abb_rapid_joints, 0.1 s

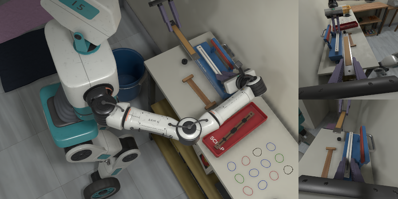R joints 89 41 -82 57 -50 88 -80, 567 -188 83, -9 70 -71, 99 13 1, 18. L joints 80 56 -66 106 117 -65 144, 468 88 127, 10 -76 -64, -99 -13 0, 32. Torso joints 261. Base. Camera -54 -970 1620, 17 45 -88, 93 -37 -1
T_ROB_R: MoveAbsJ [89.5,41.2,-82.3,57.2,-49.8,88.1,-80.1], vmax, fine, tool0;
T_ROB_R: g_MoveTo 18.1;
T_ROB_L: MoveAbsJ [79.5,55.6,-65.8,105.7,116.9,-64.9,143.7], vmax, fine, tool0;
T_ROB_L: g_MoveTo 31.6;
Set_torso [260.8];
Set_base [0.0,0.0,0.0];

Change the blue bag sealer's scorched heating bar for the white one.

T_ROB_R: MoveAbsJ [88.3,41.4,-82.3,57.4,-50.0,87.3,-80.9], vmax, fine, tool0;
T_ROB_R: g_MoveTo 0.0;
T_ROB_L: MoveAbsJ [79.4,55.7,-65.7,105.8,117.0,-64.7,143.6], vmax, fine, tool0;
T_ROB_L: g_MoveTo 0.0;
Set_base [0.1,-0.1,0.0];
